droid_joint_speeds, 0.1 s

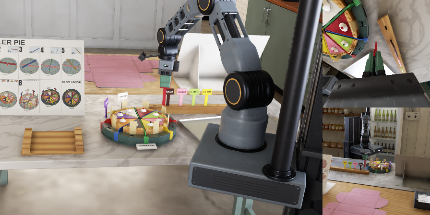R joints 48 38 91 0 51 -57, 398 -375 143, 0 0 -100, 16 -99 0, 3. Torso joints 524. Base. Camera 0 1353 721, 21 -91 -36, -96 -26 8

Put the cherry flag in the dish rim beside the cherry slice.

[-0.32, 0.06, -0.13, 0.02, 0.08, 0.54, 1.00, 0.000, 0.000, 0.000, 0.00]
